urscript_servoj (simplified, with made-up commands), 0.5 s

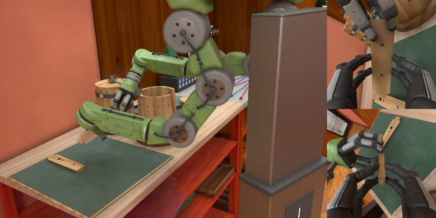R joints -30 21 55 21 70 -101 99, 516 231 192, -13 63 -76, 75 -44 -50, 8, tips 18 -11 146, 18 13 146, -18 13 146, -18 -12 146. L joints 39 -27 51 77 85 -94 -10, 525 298 158, 74 -45 -50, -63 -24 -74, 39, tips 19 28 146, 18 -27 146, -18 -27 146, -18 29 146. Torso joints 823. Base. Camera -606 755 643, 78 -53 -34, -57 -82 -5
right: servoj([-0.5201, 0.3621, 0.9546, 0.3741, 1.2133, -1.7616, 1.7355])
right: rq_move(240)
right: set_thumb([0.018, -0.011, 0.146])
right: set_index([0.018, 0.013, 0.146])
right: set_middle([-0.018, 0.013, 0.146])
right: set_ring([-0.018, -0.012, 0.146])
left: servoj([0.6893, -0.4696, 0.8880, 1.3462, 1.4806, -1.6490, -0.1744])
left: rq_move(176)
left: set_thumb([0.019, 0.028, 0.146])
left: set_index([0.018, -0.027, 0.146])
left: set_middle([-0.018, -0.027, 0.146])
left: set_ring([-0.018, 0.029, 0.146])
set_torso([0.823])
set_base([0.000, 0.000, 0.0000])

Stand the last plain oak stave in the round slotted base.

right: servoj([-0.5167, 0.3260, 1.0003, 0.3941, 1.1934, -1.8034, 1.7267])
right: rq_move(255)
right: set_thumb([0.018, 0.016, 0.132])
right: set_index([0.018, -0.022, 0.125])
right: set_middle([-0.018, -0.023, 0.125])
right: set_ring([-0.018, 0.022, 0.125])
left: servoj([0.7047, -0.4826, 0.9007, 1.3572, 1.4943, -1.6738, -0.1638])
left: rq_move(171)
left: set_thumb([0.019, 0.029, 0.146])
left: set_index([0.018, -0.028, 0.146])
left: set_middle([-0.018, -0.028, 0.146])
left: set_ring([-0.018, 0.031, 0.146])
